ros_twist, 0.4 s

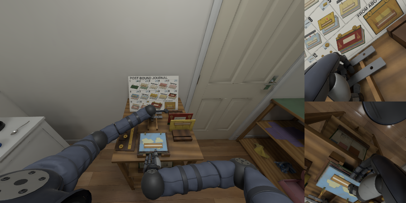R 366 89 81, 92 28 -28, -28 -5 -96, 13, tips 15 33 124, 21 61 125, 4 61 126, -13 62 122, -28 63 109. L 657 204 16, 5 1 -100, -94 -34 -5, 15, tips 17 -26 106, 17 -68 108, 6 -43 74, -10 -40 66, -21 -39 59. Base. Camera 132 28 631, 74 25 -63, 32 -95 0

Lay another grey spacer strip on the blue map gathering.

right_twist: {linear: {x: 0.035, y: -0.042, z: 0.052}, angular: {x: 0.29, y: 0.20, z: -0.64}}
right_gripper: {position: 0.030}
right_thumb: {thumb_x: 0.000, thumb_y: -0.022, thumb_z: 0.003}
right_index: {index_x: 0.000, index_y: 0.020, index_z: 0.000}
right_middle: {middle_x: 0.000, middle_y: 0.020, middle_z: 0.000}
right_ring: {ring_x: 0.000, ring_y: 0.020, ring_z: 0.000}
right_little: {little_x: 0.000, little_y: 0.022, little_z: 0.000}
left_twist: {linear: {x: 0.000, y: 0.000, z: 0.000}, angular: {x: 0.00, y: 0.00, z: 0.00}}
left_gripper: {position: 0.008}
left_thumb: {thumb_x: 0.003, thumb_y: -0.010, thumb_z: 0.000}
left_index: {index_x: 0.003, index_y: 0.016, index_z: 0.000}
left_middle: {middle_x: 0.000, middle_y: 0.000, middle_z: 0.000}
left_ring: {ring_x: 0.000, ring_y: 0.000, ring_z: 0.000}
left_little: {little_x: 0.000, little_y: 0.000, little_z: 0.000}
cmd_vel: {linear: {x: 0.000, y: 0.000}, angular: {z: 0.000}}
